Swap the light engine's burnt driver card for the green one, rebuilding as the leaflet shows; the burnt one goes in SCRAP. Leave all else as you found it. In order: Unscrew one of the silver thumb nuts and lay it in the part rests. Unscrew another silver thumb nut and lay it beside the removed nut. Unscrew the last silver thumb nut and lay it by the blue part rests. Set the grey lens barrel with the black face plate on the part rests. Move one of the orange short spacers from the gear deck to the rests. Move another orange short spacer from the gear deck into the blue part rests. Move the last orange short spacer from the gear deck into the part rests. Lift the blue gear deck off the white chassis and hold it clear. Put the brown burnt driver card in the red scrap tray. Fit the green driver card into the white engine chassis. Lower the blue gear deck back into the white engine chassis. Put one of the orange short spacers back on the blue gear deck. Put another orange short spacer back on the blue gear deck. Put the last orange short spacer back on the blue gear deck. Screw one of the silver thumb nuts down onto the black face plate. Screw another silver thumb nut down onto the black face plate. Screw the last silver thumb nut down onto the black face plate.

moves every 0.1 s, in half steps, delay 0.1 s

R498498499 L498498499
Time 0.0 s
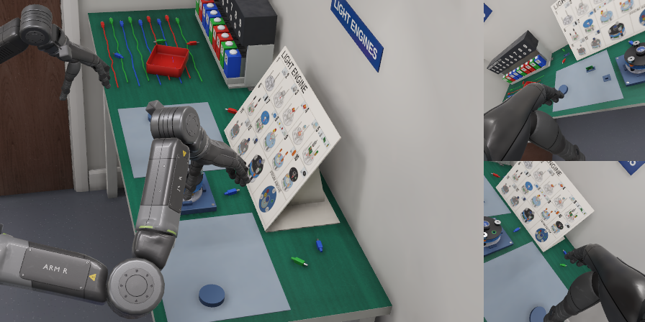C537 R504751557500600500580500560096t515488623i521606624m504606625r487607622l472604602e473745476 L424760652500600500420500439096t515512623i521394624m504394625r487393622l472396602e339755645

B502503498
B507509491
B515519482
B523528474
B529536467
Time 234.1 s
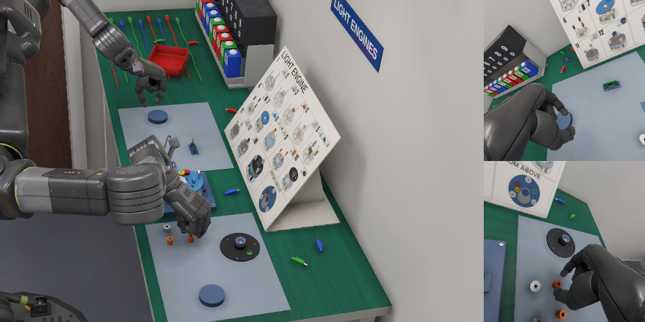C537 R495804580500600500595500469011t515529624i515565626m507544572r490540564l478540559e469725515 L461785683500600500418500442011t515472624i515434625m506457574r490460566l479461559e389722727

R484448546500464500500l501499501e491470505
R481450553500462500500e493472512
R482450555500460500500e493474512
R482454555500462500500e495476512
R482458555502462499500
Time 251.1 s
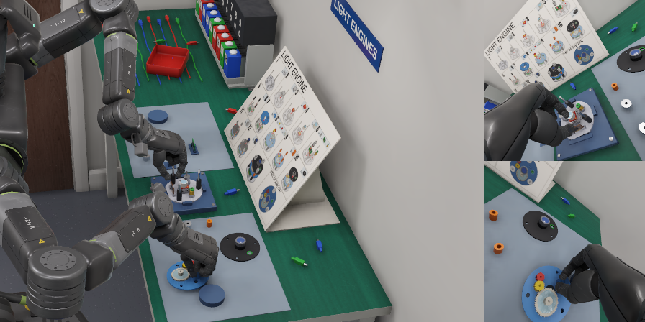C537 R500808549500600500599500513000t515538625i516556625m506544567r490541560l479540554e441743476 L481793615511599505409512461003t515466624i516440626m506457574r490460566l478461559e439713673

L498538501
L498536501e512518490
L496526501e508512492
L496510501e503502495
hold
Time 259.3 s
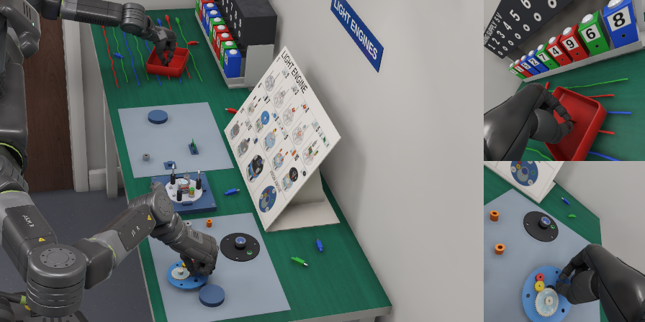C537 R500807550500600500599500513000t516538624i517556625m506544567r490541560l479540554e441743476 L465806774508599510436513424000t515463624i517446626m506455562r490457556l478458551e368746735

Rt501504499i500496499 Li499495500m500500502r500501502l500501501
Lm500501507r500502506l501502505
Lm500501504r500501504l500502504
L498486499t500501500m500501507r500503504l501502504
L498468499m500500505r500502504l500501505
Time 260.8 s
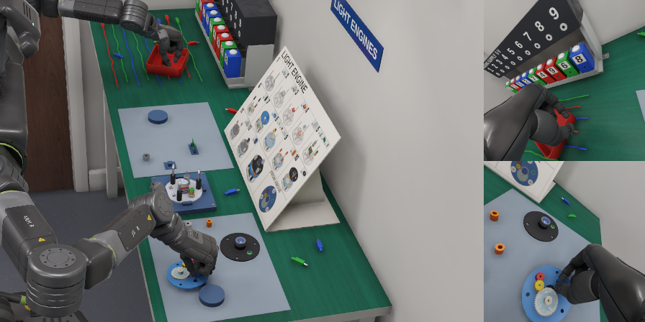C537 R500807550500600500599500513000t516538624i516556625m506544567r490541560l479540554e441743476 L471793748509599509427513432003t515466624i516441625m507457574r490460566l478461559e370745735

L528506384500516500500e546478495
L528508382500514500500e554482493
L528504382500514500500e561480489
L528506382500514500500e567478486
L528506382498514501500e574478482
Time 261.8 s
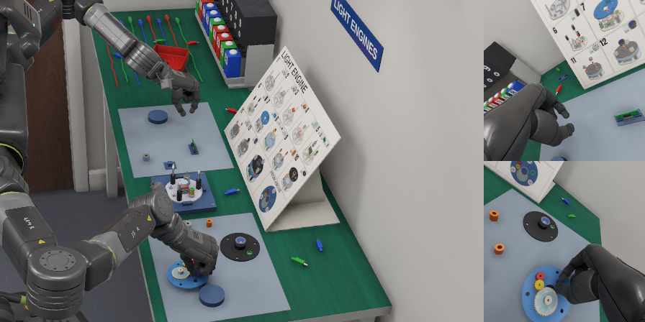C537 R500807549500600500599500513000t516538624i516556625m506544567r490541560l479540554e441743476 L486798689511599506413512453003t515466624i516441625m507457574r490460566l478461559e402735727

L524504398498512501500e576494452
L518502424500510500500e556496462
L509502452e535498476
L503498481e514498490
Le503498497
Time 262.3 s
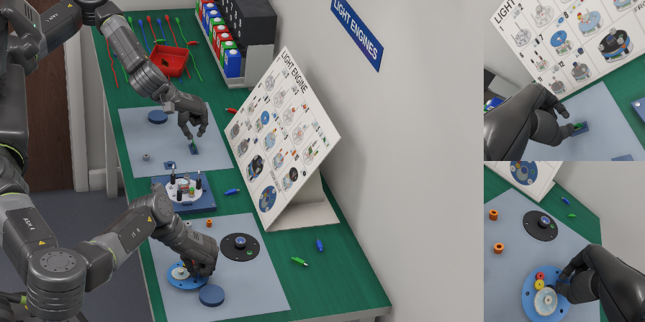C537 R500808549500600500599500513000t516538624i516556625m506544567r490541560l479540554e441744476 L492799667511599505409512461003t515466624i516441625m507457574r490460566l478461559e418733717

hold
hold
hold
hold
L499498502
L499498504
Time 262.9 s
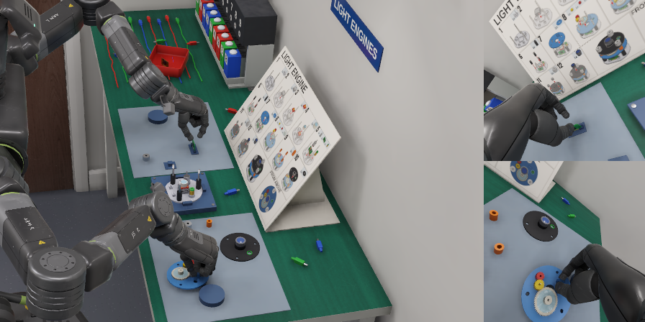C537 R500808549500600500599500513000t516538624i516556625m506544567r490541560l479540554e441744476 L492799666511599505409512461003t515466624i516441625m507457574r490460566l478461559e419733717

hold
hold
hold
L494508500499502498500
L493516498
L494524500
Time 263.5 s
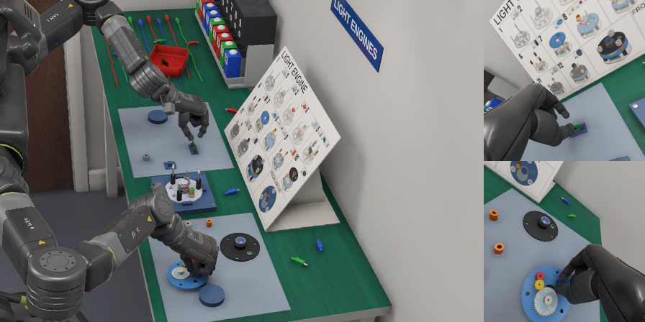C537 R500808549500600500599500513000t516538624i516556625m506544567r490541560l479540554e441744476 L492799667512599505409513461003t515466624i516441625m507457574r490460566l478461559e418733717

L496524501
L496522501498500501500
L498518501
hold
L498502501
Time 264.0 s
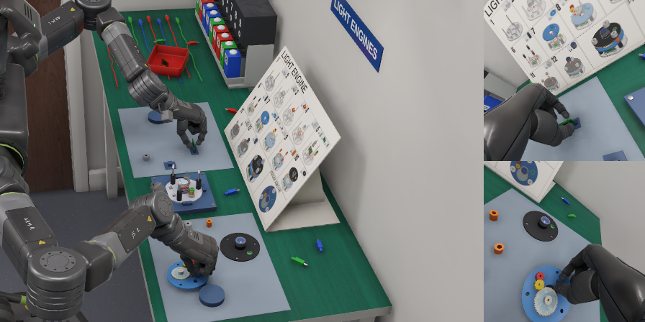C537 R500808549500600500599500513000t516538624i516556625m507544567r490541560l479540554e441744476 L491806666511599504408512462003t515466624i516441625m507457574r490460566l478461559e419737717

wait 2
Lt499495500i500505500
hold
Lt500495500i501505500
Lt500495500i501506500
L498492501t500496500
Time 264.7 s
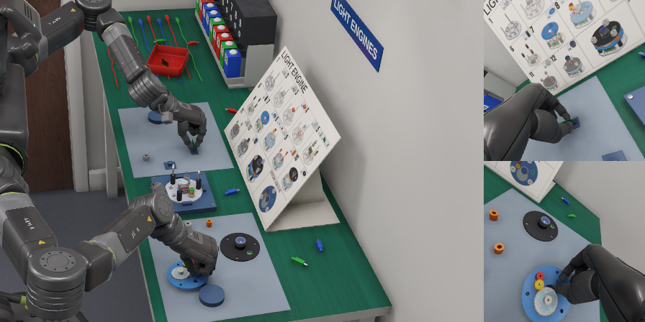C537 R500808549500600500599500513000t516538624i516556625m506544567r490541560l479540554e441744476 L491806666511599504408512462000t515462624i516445626m507457574r490460566l478461559e419737717

L498480501t500499499i500502499
L495466491502500499500t501494497i501506497m500500498r500500499l501500499e500474494
L493450473502498501500t501490496i501510496m500500497r500500497l501500497
L488442447504498501500i501509497m500500497
Rt500504499m500500501 L484442426504498501500m500500497r500500497l501500497
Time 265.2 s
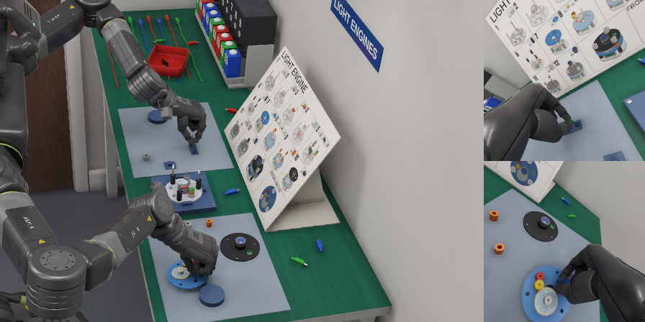C537 R500807549500600500599500513000t516538624i516556625m506544567r490541560l479540554e441743476 L491800664511599505409512461000t515460624i517447625m507457573r490460565l479461558e420733716

L479444410504498501500m500500497r500500497l501499497
Re502500499 L480446404505496503500m500500497e550454426
L477454401507496502500m500500497r500500497l500500498e552456417
L476468399m500500497r500499497l500500498e552468409
L475480395504498501500e550476403
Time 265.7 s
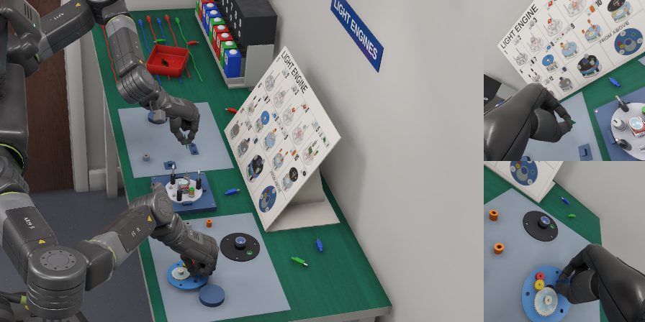C537 R500808549500600500599500513000t516538624i516556625m507544568r490541560l479540554e441743476 L487787643510599510409513460000t515460624i516448625m507456568r490460560l479460554e431723700

L475490395505498503500m500500497r500499498l500499498
L478502404505498503500
L482514420504498501500
L488526447m500499498r499499499l500499499
L493534475
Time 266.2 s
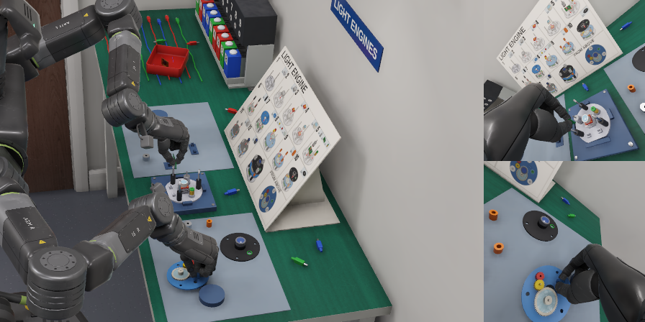C537 R500808549500600500599500513000t516538624i516556625m507544568r490541560l479540554e441743476 L482786618508599514410514459000t515460624i516448625m507456564r491459557l479460552e442721677

L497538497500498500500e510516485
L497540503t502492497r500498499l500499500
L499536502
L498532501
L498522501
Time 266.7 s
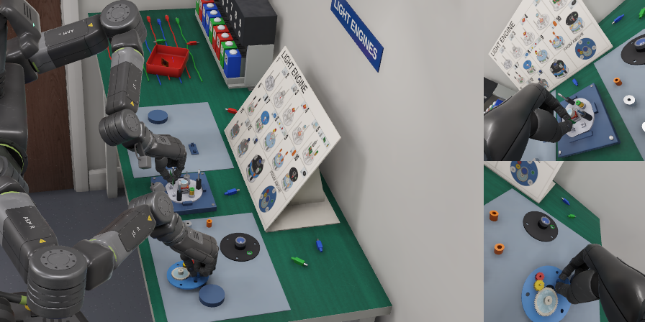C537 R500808549500600500599500513000t516538624i516556625m507544568r490541560l479540554e441743476 L481796615508599515410514458000t515460624i517448625m507455563r490457556l478458551e445725671

L499512502
hold
hold
hold
L500498500501500504500
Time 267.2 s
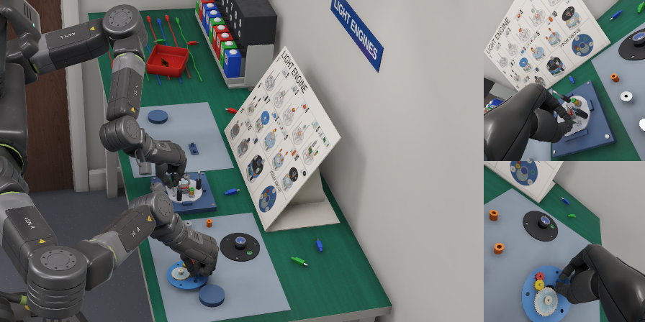C537 R500808549500600500599500513000t516538624i516556625m507544568r490541560l479540554e441743476 L481799615508599515410514458000t515460624i517448625m507455563r490457556l478458551e446727671

L502502499502500506500
L500504500
L498506501501500502500
L499504502
L498504501
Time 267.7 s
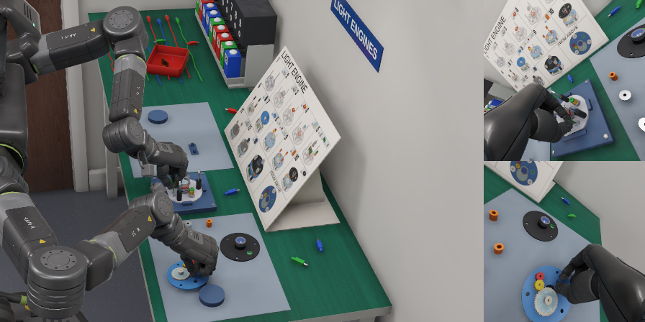C537 R500808549500600500599500513000t516538624i516556625m507544568r490541560l479540554e441743476 L481800615505599516410511458000t515460624i517448625m507455563r490457556l478458551e446728671

L498502501
L499502498498500501500
L499500498496500499500
L498500501493500498500
L495500505488500495500
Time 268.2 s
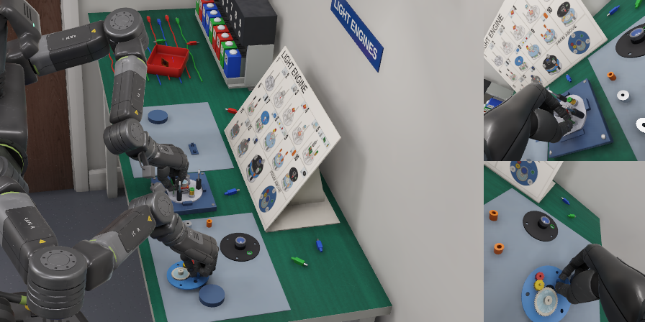C537 R500808549500600500599500513000t516538624i516556625m507544568r490541560l479540554e441743476 L482801614505599514410511458000t515460624i517448625m507455563r490457556l478458551e447729671

L496500507484500496500
L496500507489500497500
hold
hold
hold
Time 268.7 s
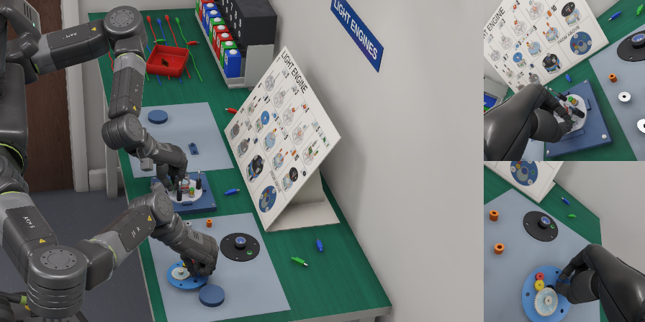C537 R500808549500600500599500513000t516538624i516556625m507544568r490541560l479540554e441743476 L481802615508599507410510457000t515460624i517448625m507455563r490457556l478458551e446730676

L497500503495500497500
L497502505491500496500
L497502505496500499500
L498498501
L498496499504500501500e501488489
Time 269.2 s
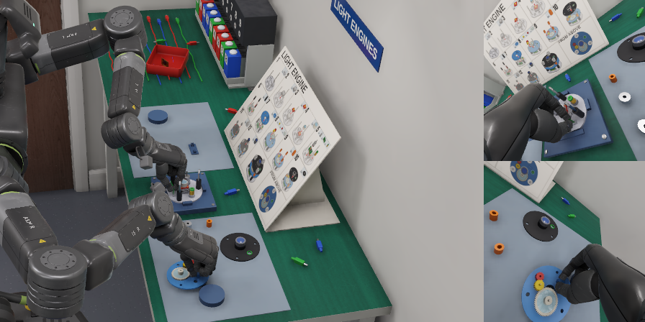C537 R500808549500600500599500513000t516538624i516556625m507544568r490541560l479540554e441743476 L481802616508600504410509457000t515460624i517448625m507455563r490457556l478458551e445731678

hold
hold
hold
hold
Lt500502500i500498500
